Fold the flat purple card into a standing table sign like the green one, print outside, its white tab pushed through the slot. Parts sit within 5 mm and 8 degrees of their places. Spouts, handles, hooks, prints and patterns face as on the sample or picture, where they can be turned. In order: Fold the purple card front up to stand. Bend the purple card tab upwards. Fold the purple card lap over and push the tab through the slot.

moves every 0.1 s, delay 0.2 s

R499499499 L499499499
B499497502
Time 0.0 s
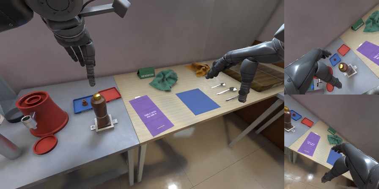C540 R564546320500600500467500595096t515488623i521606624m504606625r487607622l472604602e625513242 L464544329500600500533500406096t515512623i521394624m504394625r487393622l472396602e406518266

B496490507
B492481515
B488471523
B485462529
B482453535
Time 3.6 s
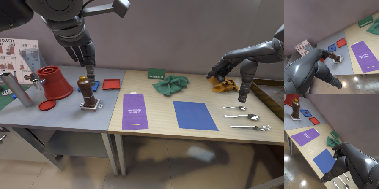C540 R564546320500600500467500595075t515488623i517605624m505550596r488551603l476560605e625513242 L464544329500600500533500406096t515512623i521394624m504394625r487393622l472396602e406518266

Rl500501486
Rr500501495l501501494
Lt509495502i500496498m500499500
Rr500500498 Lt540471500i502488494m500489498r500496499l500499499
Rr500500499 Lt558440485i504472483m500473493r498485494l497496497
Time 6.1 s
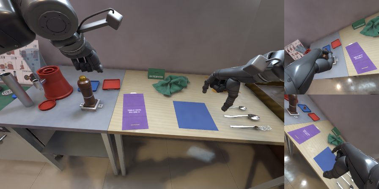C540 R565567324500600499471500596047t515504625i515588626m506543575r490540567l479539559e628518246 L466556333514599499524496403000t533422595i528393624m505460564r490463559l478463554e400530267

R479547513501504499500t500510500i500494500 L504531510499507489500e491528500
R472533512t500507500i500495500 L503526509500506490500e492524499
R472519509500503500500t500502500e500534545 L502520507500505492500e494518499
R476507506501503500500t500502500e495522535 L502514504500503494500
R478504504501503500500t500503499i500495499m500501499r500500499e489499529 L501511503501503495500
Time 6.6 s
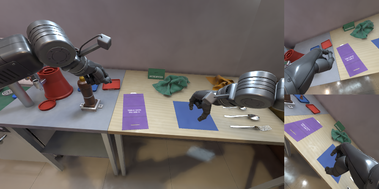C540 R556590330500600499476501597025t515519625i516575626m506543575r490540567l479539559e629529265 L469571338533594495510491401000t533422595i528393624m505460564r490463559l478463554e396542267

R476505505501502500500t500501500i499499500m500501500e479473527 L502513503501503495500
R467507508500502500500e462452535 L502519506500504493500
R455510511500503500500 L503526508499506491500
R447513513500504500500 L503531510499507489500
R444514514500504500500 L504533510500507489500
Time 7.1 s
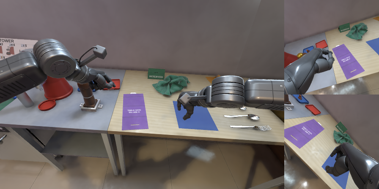C540 R541593335501600500481500598024t515520625i515573626m506544574r490540566l479539559e614516283 L471580342542590492503490401000t533422595i528393624m505460564r490463559l478463554e395551267

R444514514500504501500e440494548 L505535508500506489500
R445513513500504501500e449513545 L504536507501506490500
R447516512500504501500e456527543 L503537505500505491500
R448521511501504501500e454531540 L503538505500505492500
R453530508501503500500e453530534 L502538504500504493500
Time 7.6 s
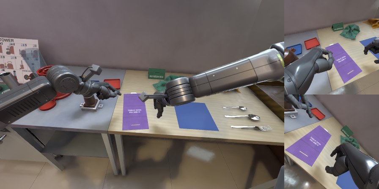C540 R515601341500600499487501599024t515520625i515573626m506544574r490540566l479539559e587514305 L474597345556582486490490401000t533422595i528393624m505460564r490463559l478463554e396567266

R459537506e461543531 L501538504500504493500
R473529503e478540520 L501526502
L501511501500501498500
R499500499
hold
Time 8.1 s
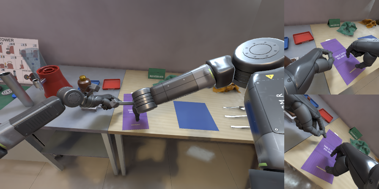C540 R498614344501600500490501600024t515520625i515573626m506544574r490540566l479539559e572530317 L475612347562576482484491402000t533422595i528393624m505460564r490463559l478463554e399577264

hold
L499500499
hold
R499504500e500507502 L500499499
R497510501e499514504 L501499500500501500500
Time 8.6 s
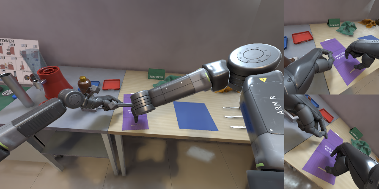C540 R498615344500600500490500600024t515520625i515573626m506544574r490540566l479539559e572531318 L475612347562576483484491402000t533422595i528393624m505460564r490463559l478463554e399578265

R498513501e499518505 L502500500
R499512500 L501502500500501500500
R500507497 L501501500500501500500
R500503494t500501500 L501498500501501500500
R501503487 L502501500
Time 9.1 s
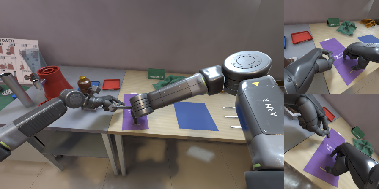C540 R497618345500600500490500600024t515520625i515573625m506544574r490540566l479539559e571535319 L475612347562576482482491402000t533422595i528393624m505460564r490463559l478463554e400578265

R502503479 L501502500500501500500
R503503474499500500500 L501501500500502500500
R503502474 L502500500
R503497480505500500500i501497499e499504501 L502501500500501500500
R502489488511500501500t500498500e500505501 L501501500500501500500
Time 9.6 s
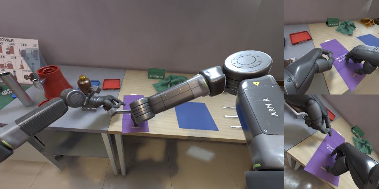C540 R498618338500600501490499600023t515522624i515575626m506544574r490540566l479539559e571535319 L476613348562576481480491402000t533422595i528393624m505460564r490463559l478463554e401579266

R504475495513496502500e511498497 L501501500
R507464498511490503500i499500501 L501500500500501500500
R517465499510486503500 L501501499500501500500
R527473500509485503500e550485477 L501500499500502500500
R534480500508485503500t500501500e556488470 L502501500
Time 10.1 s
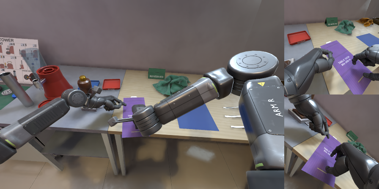C540 R501607334495598518480481596024t515520624i515573626m506544574r490540566l479539559e580533316 L477614348561576479478491403000t533422595i528393624m505460564r490463559l478463554e402579267

R535482500508485503500i500500499e559491464
R535484500507485503500e563501457 L502503500500501500500
R535482501508484503500
R535482500508485503500 L501500500501501500500
R535482500508485503500 L500499500501501500500
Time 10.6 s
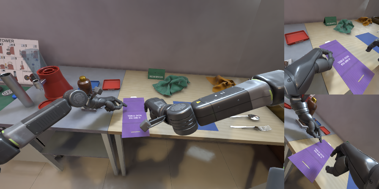C540 R518598335484594528457467584023t515521624i515573625m506544574r490540566l479539559e610531297 L477615348561576478476491403000t533422595i528393624m505460564r490463559l478463554e403580267

R523488500506490502500 L500500499
R509494500503495501500
hold
hold
L500499499
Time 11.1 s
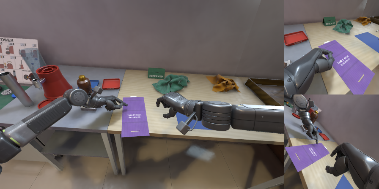C540 R527593336476591533447459574023t515521624i515573625m506544574r490540566l479539559e625544280 L477615349560577478475491404000t533422595i528393624m505460564r490463559l478463554e403580268

R501499498
hold
L500498498
L500497498
hold
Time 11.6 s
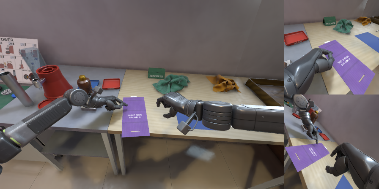C540 R527593336477591533447459574023t515521624i515573625m506544574r490540566l479539559e626544279 L478615349561576478475491403000t533422595i528393624m505460564r490463559l478463554e403580268

hold
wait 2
R500499500
R503499501500502500500
R507499502500504500500
R511500503500505500500e504505493
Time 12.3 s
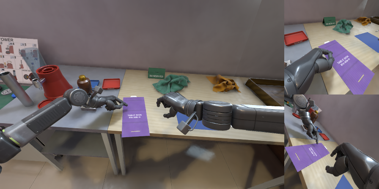C540 R528593337477591533448460575023t515521624i515573625m506544574r490540566l479539559e626544279 L478615349561576478475491403000t533422595i528393624m505460564r490463559l478463554e403580267

R514501505501506500500e505506491
R517502506501508500500e506509490
R519503506500510501500e506514489
R520504506499511501500
R519505505499511501500
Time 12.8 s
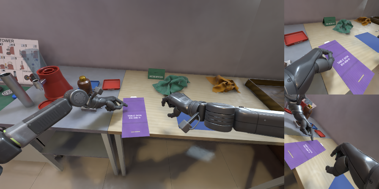C540 R535595340480591536457459580023t515521624i515573625m506544574r490540566l479539559e628550275 L477616349561576478475491403000t533422595i528393624m505460564r490463559l478463554e403580268

R517508504499510502500e504523488
R514509503498510503500e502519492
R510511502497510503500e500507498
R503511500497509503500e497538497
R497513498497507503500
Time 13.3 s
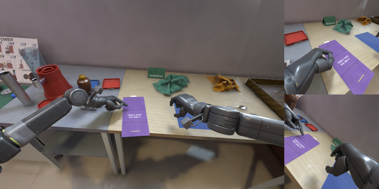C540 R543599342483592536474460588023t515521624i515573625m506544574r490540566l479539559e630556270 L478614348561576478475491404000t533422595i528393624m505460564r490463559l478463554e403580267

R486515497496505505500e487562504 L500499498
R475518496495503505500e482556514
R470513496496501504500e479542519
R469508495497500502500e479530521
R465505493497498502500e476526523
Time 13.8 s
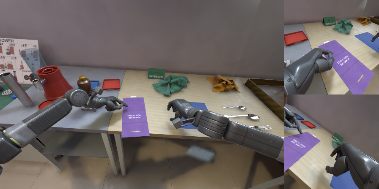C540 R537606341480593532484465592023t515521624i515573625m506544574r490540566l479539559e625578274 L478615349561576478475491403000t533422595i528393624m505460564r490463559l478463554e403580267

R461502492498496501500e474522526
R460500491499495500500e473518528
R459497490500494499500e471513530
R460495489501493498500e471508529
R462493489502492497500e471503529
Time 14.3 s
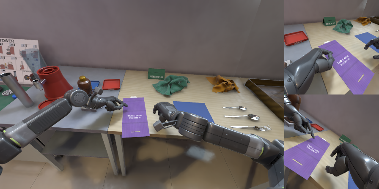C540 R519608338477593528478467592023t515521624i515573625m506544574r490540566l479539559e611589287 L478616349561576478475491403000t533422595i528393624m505460564r490463559l478463554e403580268

R466492488503492496500e472500528
R469492489503493496500e474497525
R472491489504494496500e476495523
R477492490504494496500e478493520
R481493491503495496500e482493517
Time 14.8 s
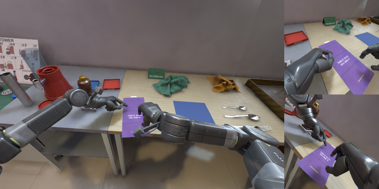C540 R501605332480593530464464586023t515521624i515573625m506544574r490540566l479539559e598589300 L478615349561576478475491403000t533422595i528393624m505460564r490463559l478463554e403580268

R485494493503496497500e485493513
R488495494503497498500e488494510
R493497495502498498500e492496507
R496497497
hold
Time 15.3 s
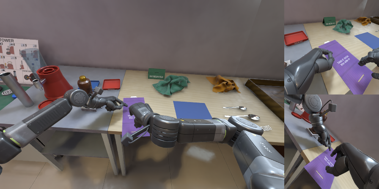C540 R496603330482593533458462583023t515521624i515573625m506544574r490540566l479539559e591586306 L478615349561576478475491404000t533422595i528393624m505460564r490463559l478463554e404580267

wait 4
R499498498
hold
hold
R500498499
hold
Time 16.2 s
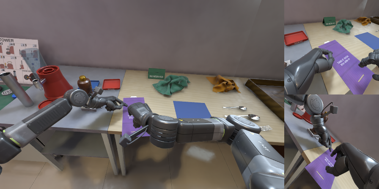C540 R495602329482593533457463582023t515521624i515573625m506544574r490540566l479539559e590586307 L478615349561576478475491403000t533422595i528393624m505460564r490463559l478463554e403580267

hold
R499506491503498501500 L500501499
R498516479508497503500 L499503499
R498525473511496505500 L499505499
R498528475511496506500 L499505499
R498527484508498505500 L500505499
R498525492504499503500e506511487 L500506499
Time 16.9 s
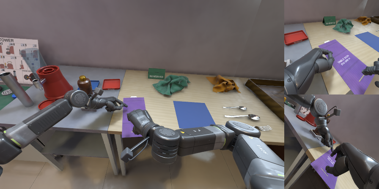C540 R495609323477588542456452576023t515521624i515573625m506544574r490540566l479539559e593594300 L478617349561576478475491403000t533422595i528393624m505460564r490463559l478463554e404581267

R499521500 L500507499
R500519504 L500509499
R499513507 L500509499
R499507511 L500508499
R499501511 L500506499i499497498
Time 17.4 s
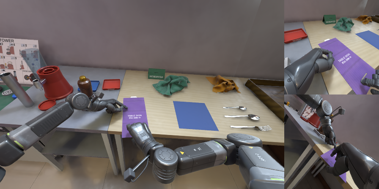C540 R494621322473585546457447573023t515521624i515573625m506544574r490540566l479539559e596598296 L478621349561576478475492403000t533422595i529393624m505460564r490463559l478463554e405583267

R499497508 L500505499499501500500i498497498
R499490504 Li497496497
R500481502 L500504498i497496497
R500468503 Li497495496
R499457506e495481517 Li496495496l500499501
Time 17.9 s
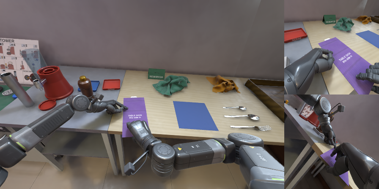C540 R493620326473585546457447573023t515521624i515573625m506544574r490540566l479539559e596596298 L477622350561576478475493404000t533422595i531393624m505460564r490463559l478463554e405584267

R498449513e494475521 Li496495495
R498448520e494472521 Li495496496
R497453527e495473518 Li496495496
R497458532 Li497495497
R496463538 Li497499499
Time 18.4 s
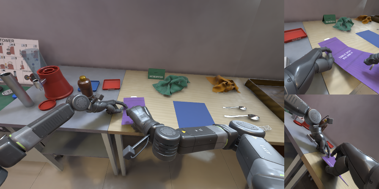C540 R493596333473585546457447573023t515521624i515573625m506544574r490540566l479539559e593584306 L477622349561577478475493404000t533422595i529386617m505460564r490463558l479462554e405584267

R496469540
R498486518 Li498503502
R501506486 Li499503502l499500502
R503524463e504515492 Li499504503
R504533458e504520489
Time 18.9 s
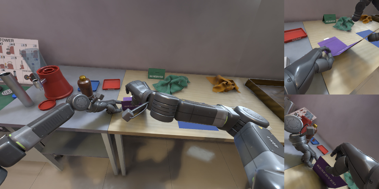C540 R492585346473585545457447573024t515520625i515573625m506544574r490540566l479539559e592579309 L478622349560577478475493404000t533422594i528384616m505460564r490463558l479462554e405584267

R504541463e504524486 L501497498i499505503
R503546469e504528483 L501490498i499505503
R501548477e505526482 L499484491498506500500i500505503
R501547483 L496482482499512500500i500505503l501500499
R500543491 L494489472500517500500i501502502
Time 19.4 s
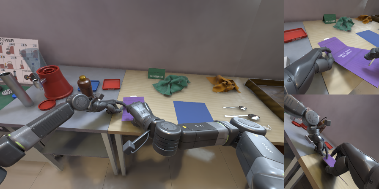C540 R493604328473585546457447573023t515520625i515573625m506544574r490540566l479539559e594590302 L478620348560576477474492404000t533422594i527388619m505460564r490463558l478462556e404582267

R500537496 L494499467500519499500
R500523499 L496503474500515499500i501499500e494503494
R500510499 L497502486
R500501500 L499499496
hold
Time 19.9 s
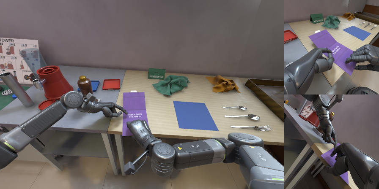C540 R493622325473585546457447573023t515521625i515573625m506544574r490540566l479539559e596597296 L475618336553576463451492413000t533422594i529390622m505460564r490463558l478462555e401583264

hold
hold
hold
L499499500
hold
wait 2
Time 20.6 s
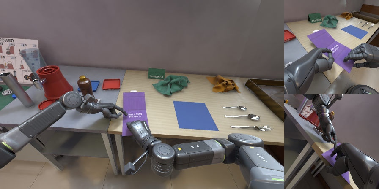C540 R493622326473585546457447573023t515521625i515573625m506544574r490540566l479539559e596597296 L475618336553576462451491413000t533422594i529390622m505460564r490463558l478462555e401583264

R500498502 L500506501
R500497505 L500511503
R500495505500499500500 L500513502
R500492502499499499500 L500510501500499500500
R499484501495498496500e497485512 L500507499
R497477503490497493500e494477520 L500507498
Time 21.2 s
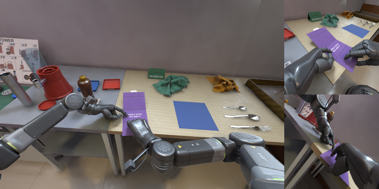C540 R494620327473585545456447573023t515520625i515573625m506544574r490540566l479539559e596595297 L475622338554576463451492413000t533422594i530390621m505460564r490463558l478462555e402585265

R496471510487495492500e492470524 L499507498i497500500
R495469516487495492500e492469523 Li497501500
R495470522489495493500e492469521 Li496501500l499500500
R495473525491495493500
R495480528492494494500 Li495502501l499500501
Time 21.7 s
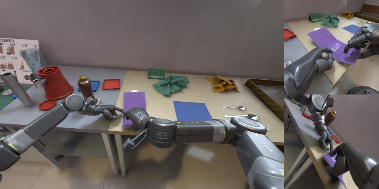C540 R492607334482595526445469577024t515520625i515573625m506544574r490540566l479539559e593582307 L475622338554577464452493413000t533422594i531389621m505460564r490463558l478463554e403585265

R495485532493494495500t501500500
R495494533494494496500
R495500533496494497500 Li494503501
R495506532498494498500t500502499
R496511528499494499500 L501506497497499501500i494504502
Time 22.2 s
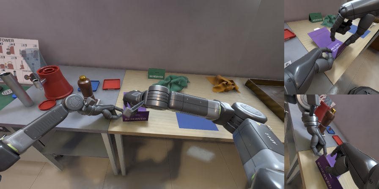C540 R490603348488598515436481574025t515519625i515573625m506544574r490540566l479539559e589575312 L475622338554577465452494413000t533422594i531389620m505460564r490463558l478463554e402585265

R498509517 L503506494497492501500i494504502
R499503507t500503500 L506506491497485501500i493504502
R500499500500500500500 L508507488497480501500i493504502l500500501
Rt499502500 L509507488497478501500
R500498498 L510507489497477501500i493505502
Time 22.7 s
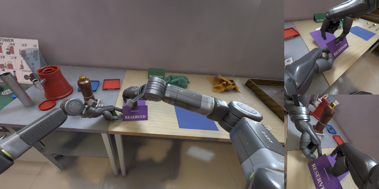C540 R489606356488598513431483571023t516521624i515573625m506544574r490540566l479539559e587575313 L478622336560576477470494405000t533422594i530388621m505460564r490463558l478463555e398585260

R500497497t499500500 L511507490496478500500i493505502
R500496494 L512507490496478500500l501499500
R501495492 L512507491496478500500
R501495491 L513507492496477500500
R501495491t500499500 L512507494496479500500
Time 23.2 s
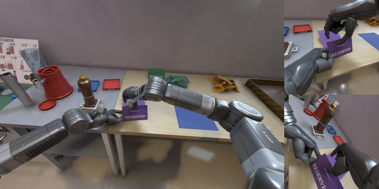C540 R489605353488598513432482571023t515521624i515573625m506544574r490540566l479539559e588575313 L483622334565576499506494400000t533422594i528388621m505460564r490463559l479462555e395587257

L508507495497485500500i495506502l500501500
hold
L501507497l500501499
Li495507502
Li495508502
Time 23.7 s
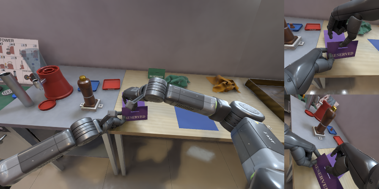C540 R489604352488598513432483571023t515520624i515573625m506544574r490540566l479539559e588574313 L486622334564576510522494403000t533422595i528388621m505460564r490463558l479463554e398592256

R502492503499504499500t500505500i500495500
R506481511497511498500t500511500i500490500 Lt500499500i495509502
R506477520494516496500t500511500i500489500e484483511
R504485527491517495500t500504499i500496499e477483513
R501494530490517494500t500507498i501493498m500500498r500501498l500500499 Li496508503
R500500531490516494500t500508498i501493498m500500497l500501498 Ll500499500
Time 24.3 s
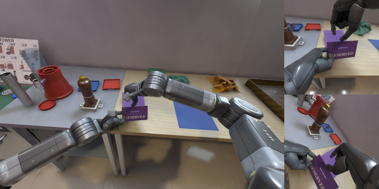C540 R491598357493599509443489581009t515530624i515564625m506544574r490540566l479539559e583569316 L486622334564576510522494403000t533422595i528389620m505460564r490463558l478463554e398592256

R499500531490516494500t500501501i500499501m500499500r500500501l500500501 Lt500500499
R500499532489516494500t500497501i499504501m500500502r500500501l500500501 Li495508503
R499502533489515495500t501510497i501490497m501500500r500500499l501500500 Li495510503l499500501
R498508539488514496500t500499501i500500501m500500501r500500501l500500501
R497512539488512496500t500505499i500497499m500500499r500500499l501500500
